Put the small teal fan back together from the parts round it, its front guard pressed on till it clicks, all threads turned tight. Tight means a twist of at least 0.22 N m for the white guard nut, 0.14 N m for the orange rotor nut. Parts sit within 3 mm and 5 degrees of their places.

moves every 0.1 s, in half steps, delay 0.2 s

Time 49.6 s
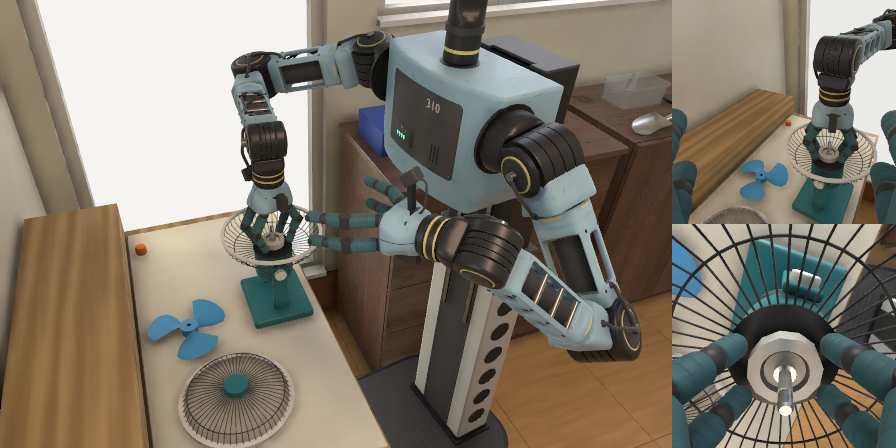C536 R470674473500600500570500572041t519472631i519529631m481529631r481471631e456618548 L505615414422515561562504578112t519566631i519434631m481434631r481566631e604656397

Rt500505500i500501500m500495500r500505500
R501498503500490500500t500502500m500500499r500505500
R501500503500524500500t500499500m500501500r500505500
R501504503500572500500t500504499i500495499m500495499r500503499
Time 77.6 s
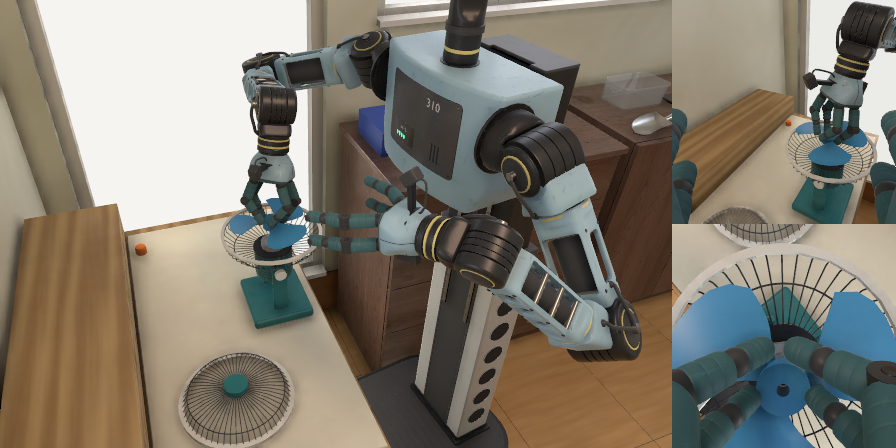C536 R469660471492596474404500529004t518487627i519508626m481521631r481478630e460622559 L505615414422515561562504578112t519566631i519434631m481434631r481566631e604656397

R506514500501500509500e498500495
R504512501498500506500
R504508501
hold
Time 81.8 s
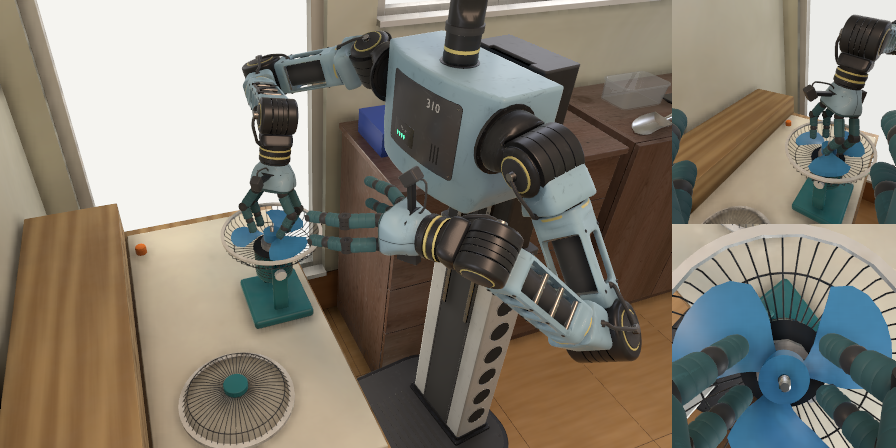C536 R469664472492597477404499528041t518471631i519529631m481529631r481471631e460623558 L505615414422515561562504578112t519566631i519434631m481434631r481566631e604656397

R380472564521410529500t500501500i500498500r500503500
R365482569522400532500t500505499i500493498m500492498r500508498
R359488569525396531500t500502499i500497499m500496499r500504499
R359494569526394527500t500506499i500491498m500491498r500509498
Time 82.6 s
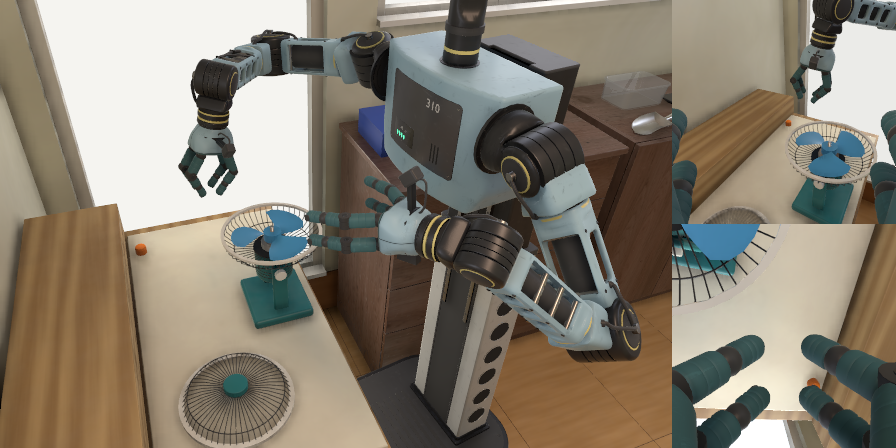C536 R433654491483598488424479438021t518481630i519518630m481518630r481483630e463613570 L505615414422515561562505578112t519566631i519434631m481434631r481566631e604656397

R357518568524392494500
R359518567521394489500
R373518559517404489500
R393516552514418490500
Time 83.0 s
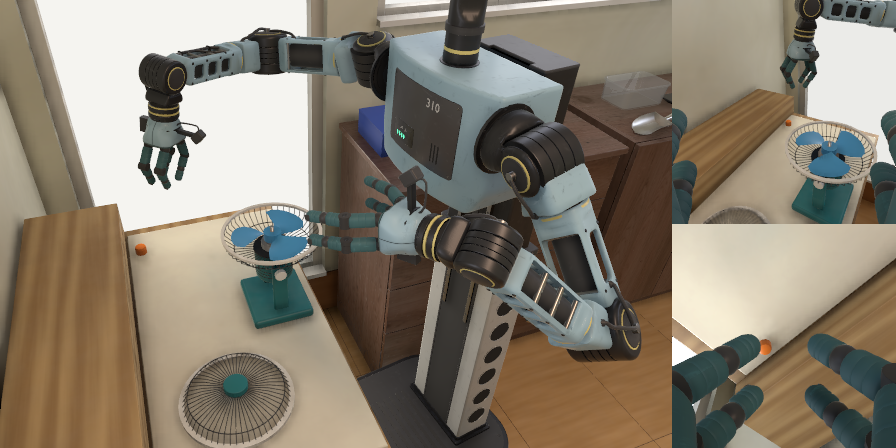C536 R408656502489599493477491403027t518478631i519522631m481522631r481478631e461611566 L505615414422515561562505578112t519566631i519434631m481434631r481566631e604656397

R424512538511438493500
R450508526508458497500
R475504514504476500500
hold
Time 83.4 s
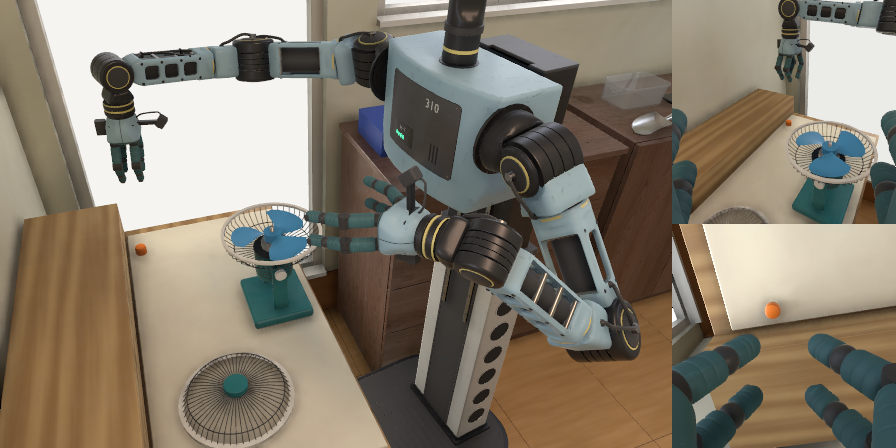C536 R390659511499600497523498403027t518478631i519522631m481522631r481478631e455610551 L505615414422515561562505578112t519566631i519434631m481434631r481566631e604656397

R499500502
R502498501502500501500
hold
R503498499
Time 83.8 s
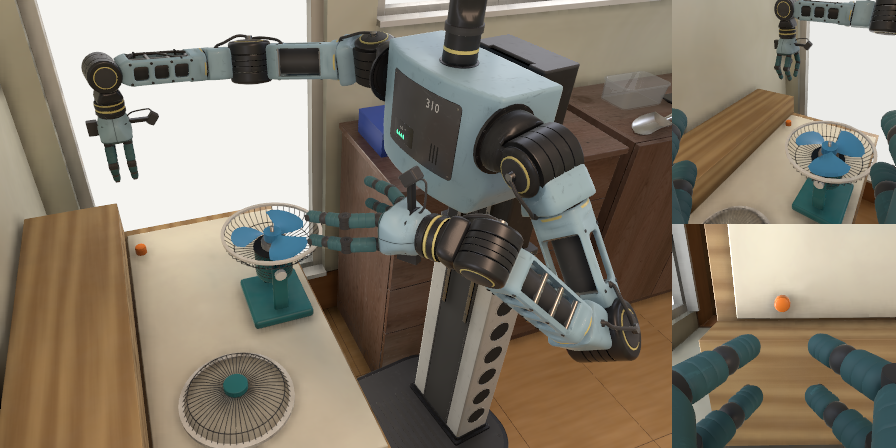C536 R385660513500600499537499407027t518478631i519522631m481522631r481478631e454609547 L505615414422515561562505578112t519566631i519434631m481434631r481566631e604656397

hold
R503502499 L504502501
R502510501e499510497 L504510501e499510497
R502524501e499522497 L502524501e499524497
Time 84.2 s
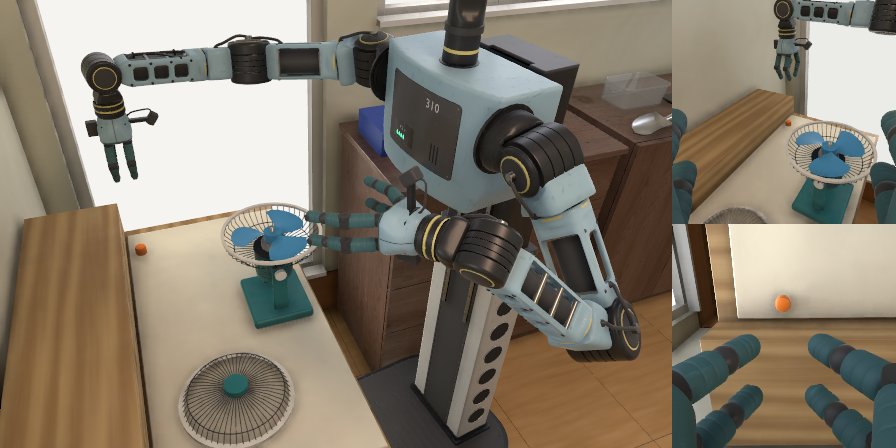C536 R385660513500600500537500407027t518478631i519522631m481522631r481478631e454609546 L505615414422515561562504578112t519566631i519434631m481434631r481566631e604656397

R502538501e499538497 L502538501e497540497
R502552501e499550497 L502552501e499550502
R502564501e501558498 L502564501e503556508
R504562501e501558498 L502562501e502556505
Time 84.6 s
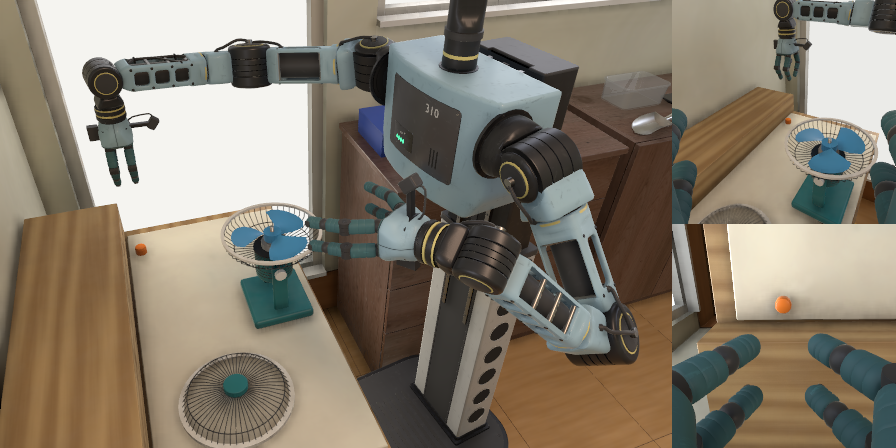C536 R385663513500600500536500407027t518478631i519522631m481522631r481478631e454612546 L505618414422515561562505578112t519566631i519434631m481434631r481566631e604660397

R504556501e501556498 L502556501e502554501
R504550501e499554497 L504552500e499552497
R503550499e499554497 L504552500e499552497
R503550499e500554496 L503552499e499554497
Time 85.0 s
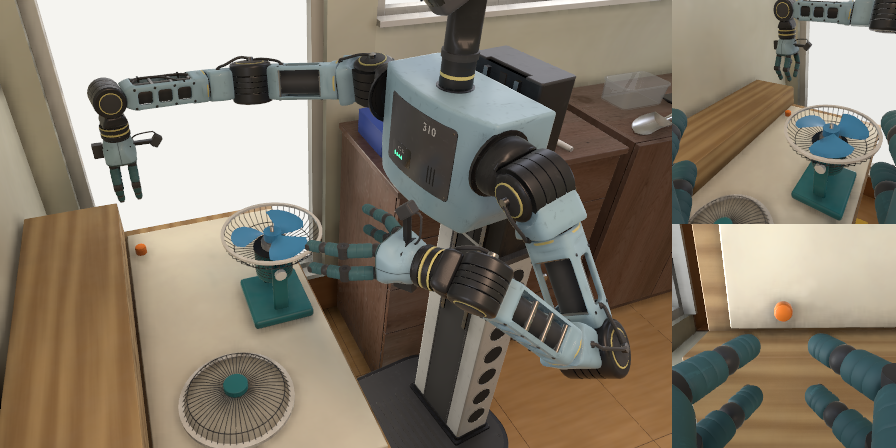C536 R385674513500600500536500407027t518478631i519522631m481522631r481478631e454622546 L505629414422515561562505578112t519566631i519434631m481434631r481566631e604669398

R503550499e500552496 L502552501e499552497
R502552501e499552497 L502552501e499552497
R502554501e499554497 L502554501e500554500
R502552501e499554497 L502552501e499552497
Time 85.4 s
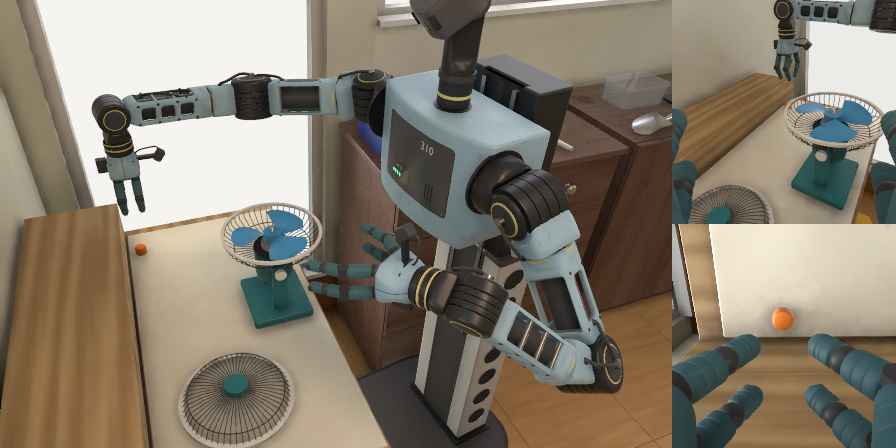C536 R385683513500600500536500407027t518478631i519522631m481522631r481478631e454631546 L505638414422515561562504578112t519566631i519434631m481434631r481566631e604678398

R504550501e499552497 L502550501e499552497
R504548501e499552497 L502550501e499552497
R502548501e499552497 L504550501e499552497
R502546501e499552497 L504546501e496552494
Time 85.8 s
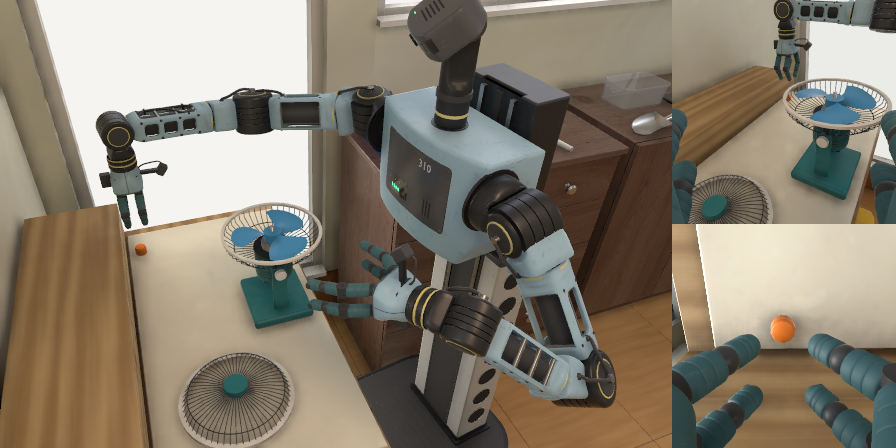C536 R385692513500600500537500407027t518478631i519522631m481522631r481478631e454640546 L505647414422515561562504578112t519566631i519434631m481434631r481566631e604687398

R502536501e499546497 L502536501e494546487
R502522501 L502522501e493530489
hold
hold
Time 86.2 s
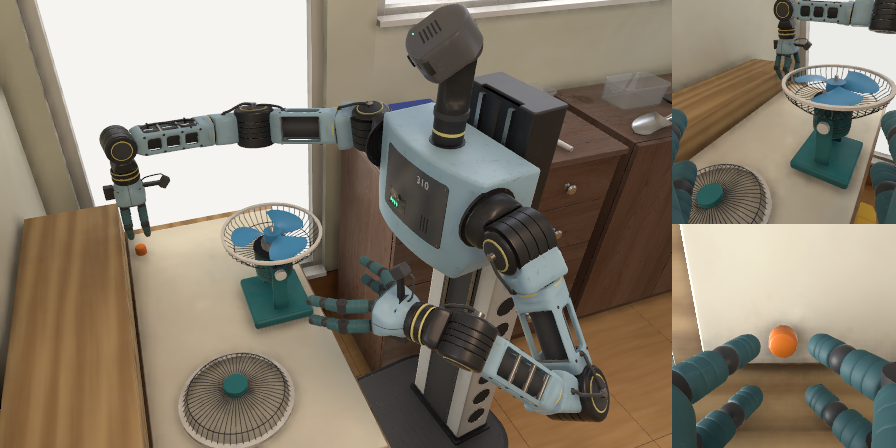C536 R385700513500600500536500407027t518478631i519522631m481522631r481478631e454648546 L505655414422515561562504578112t519566631i519434631m481434631r481566631e604696397

hold
R502512501t500501500i500499500m500499500r500501500
R500526500t500504499i500494499m500493499r500506499
R498546499t500503500i500496500m500497500r500503500
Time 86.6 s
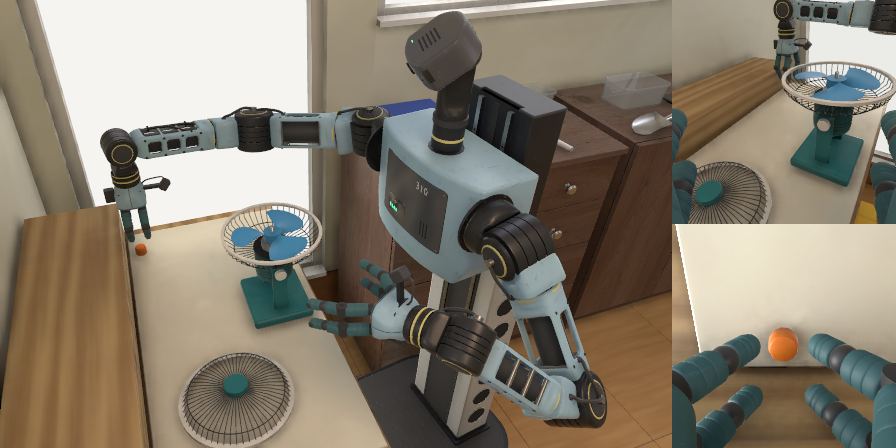C536 R385701513500600500536500407027t518478631i519522631m481522631r481478631e454650546 L505656414422515561562505578112t519566631i519434631m481434631r481566631e604698397

R496560499499500502500t500505499i500494498m500493498r500507498
R497558501t500499500i500501500m500499500r500500501
R499546502t500499501i500501501m500501501r500499501
R502526501t500499501m500503501r500498501
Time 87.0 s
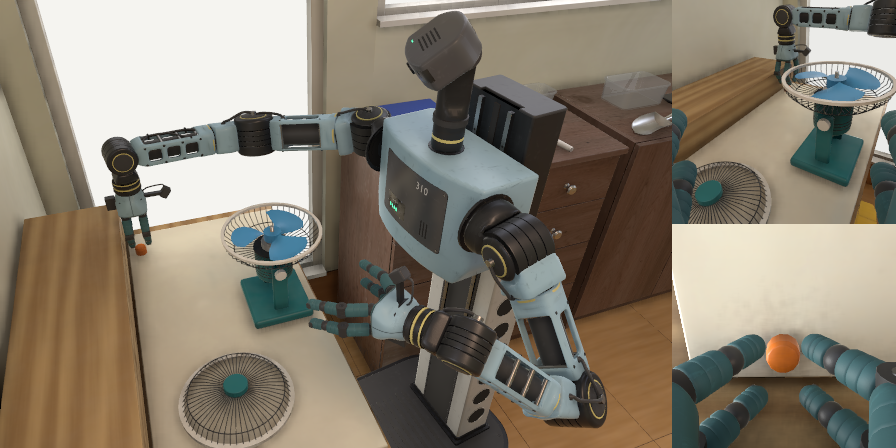C536 R384708513500600500537500407019t518482631i519518630m481517631r481482631e454653544 L505656414422515561562504578112t519566631i519434631m481434631r481566631e604698397

hold
hold
Rt500506500i500495500m500495500r500505500
hold
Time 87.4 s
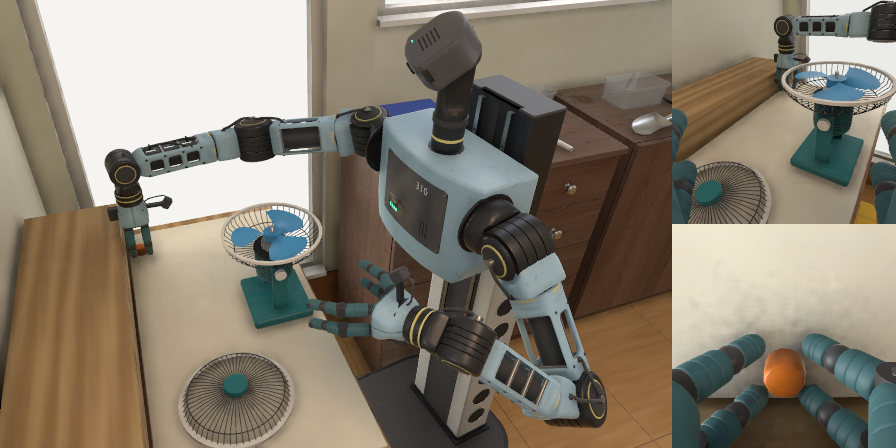C536 R384714513500600500537500407021t518481631i519519631m481518631r481482631e454655544 L505656414422515561562505578112t519566631i519434631m481434631r481566631e604698397

Rt500506500i500495500m500495500r500505500
Rt500506500i500495500m500495500r500505500
Rt500506500i500495500m500495500r500505500
Rt500506500i500495500m500495500r500505500
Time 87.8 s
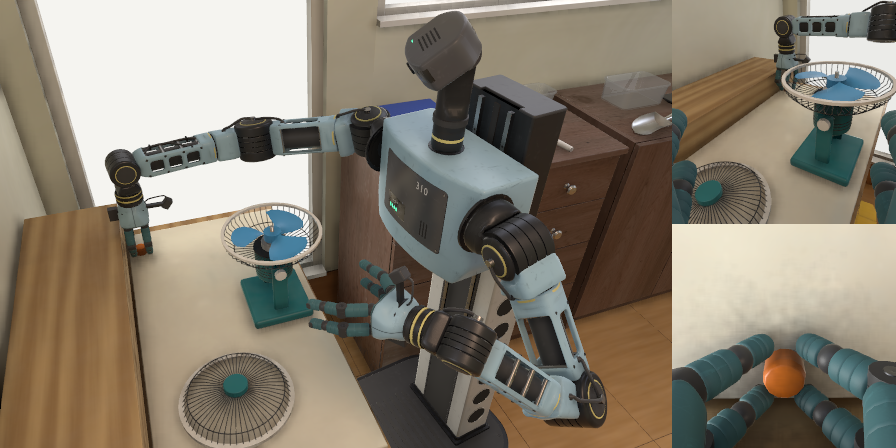C536 R384714513500600500537500407011t518487631i519515631m481514631r481486631e454655544 L505656414422515561562504578112t519566631i519434631m481434631r481566631e604698397

Rt500505500i500495500m500495500r500506500
Ri500495500m500499500r500503500
Rt500502499i500498499m500497499r500502499
Rt500507496i500491495m500490495r500509495
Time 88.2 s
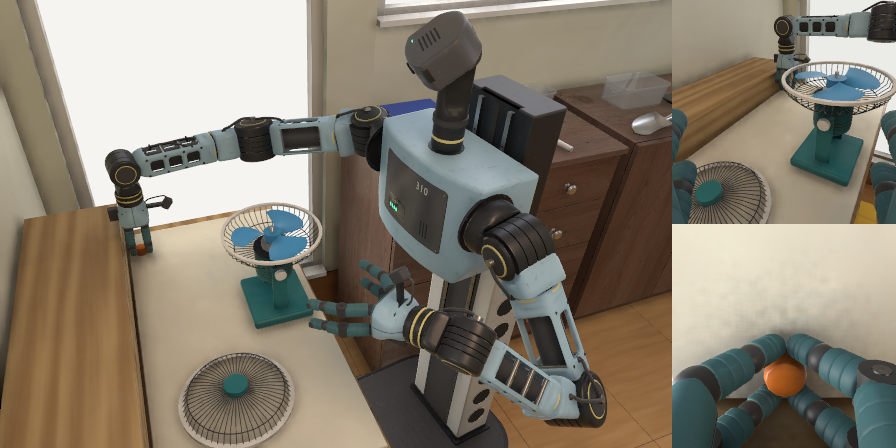C536 R384714513500600500537500407000t518493632i519510631m481510632r481490632e454655544 L505656414422515561562505578112t519566631i519434631m481434631r481566631e604698397

Rt500512494i500484491m500482491r500517491
Rt500514492i500480489m500480489r500520489
Rt500513493
R502490501
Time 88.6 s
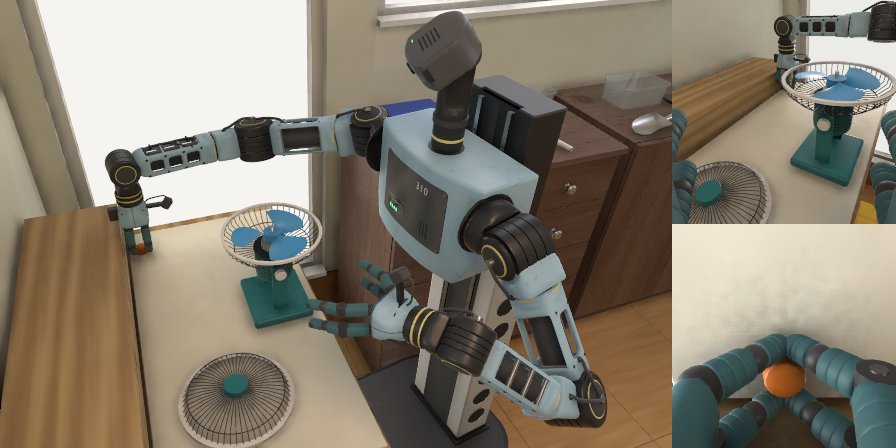C536 R384714513500600500537500407000t519496631i519508631m481507630r481494630e454655544 L505656414422515561562505578112t519566631i519434631m481434631r481566631e604698397

R504482501
R506464502
R507448503t499511494i500483491m500487493r500513493
R507436503t499509496i500486493m500490495r500510495
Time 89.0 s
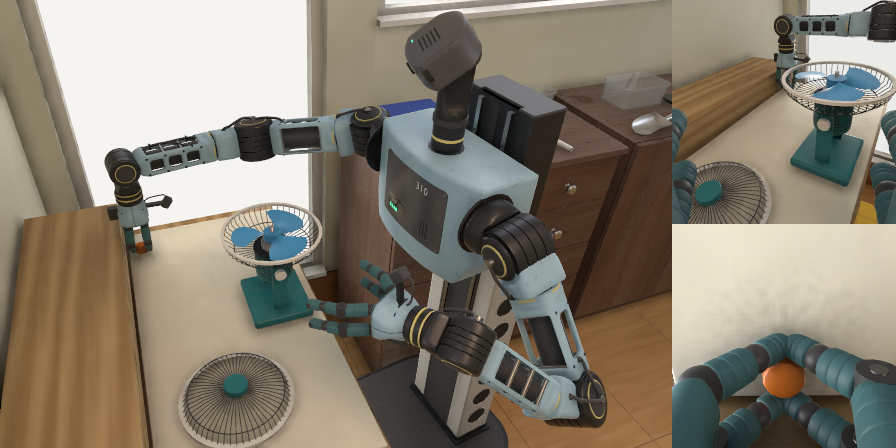C536 R384713513500600500537500407000t519497630i519507630m481503629r481497629e454655544 L505656414422515561562505578112t519566631i519434631m481434631r481566631e604698397

R507436503
R506448502i500485493m500489495r500511495
R506464500t500511494i500483491m500487493r500513493
R504478501t500512493i500481490m500485492r500515492
